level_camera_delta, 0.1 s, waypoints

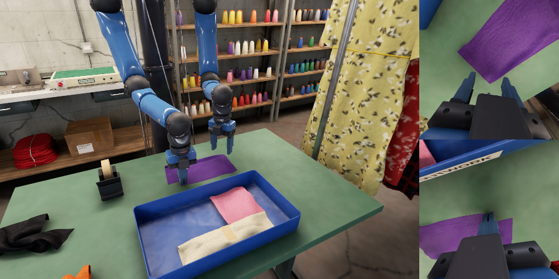R -101 530 655, -1 100 2, -94 0 -35, 2. L 45 489 798, 1 100 -2, -86 2 50, 60. Base. Camera 548, 0 49 87, 100 1 0

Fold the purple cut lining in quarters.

R500495499498499500502 L500500500 B500500500
